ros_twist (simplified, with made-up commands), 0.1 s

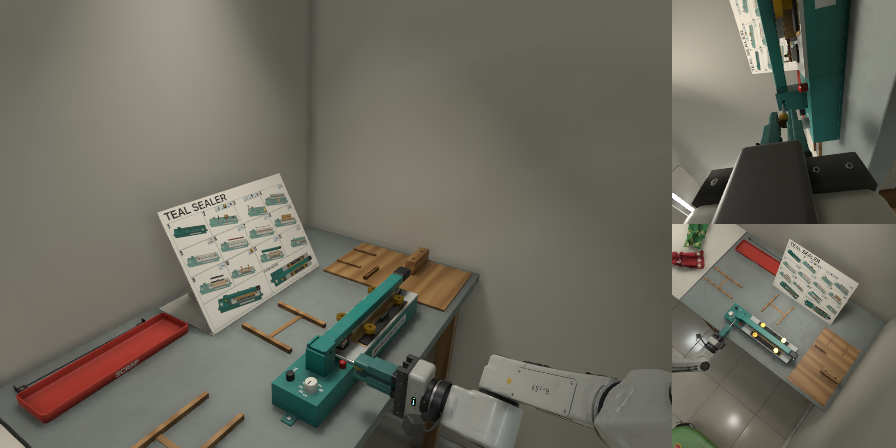R 871 201 94, 100 0 -1, -1 0 -100, 13. Base. Camera 586 764 617, 49 -79 -37, -84 -54 3

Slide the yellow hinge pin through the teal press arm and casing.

twist: {linear: {x: 0.009, y: 0.001, z: 0.001}, angular: {x: 0.06, y: -0.08, z: -0.02}}
gripper: {position: 0.000}
cmd_vel: {linear: {x: 0.000, y: 0.000}, angular: {z: 0.00}}
